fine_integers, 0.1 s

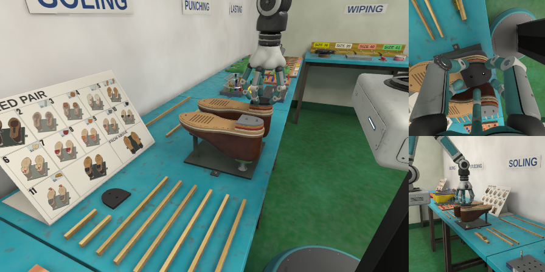R 397 -106 988, 1 -2 -100, -36 93 -2, 61, tips 0 -38 147, 37 -12 147, 23 32 147, -22 31 146, -36 -12 146. Base. Camera 293 574 1209, 36 -80 -48, -92 -40 -1
39670,-10585,98834,-5729,30869,-323,6098,0,-3831,14673,3661,-1182,14651,2273,3150,14682,-2245,3104,14647,-3649,-1162,14643,0,0,0

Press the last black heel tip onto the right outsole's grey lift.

40192,-9922,99696,-5795,30855,-327,6274,0,-3932,14673,3673,-1214,14656,2373,3151,14682,-2328,3157,14639,-3711,-1203,14662,12,-22,0
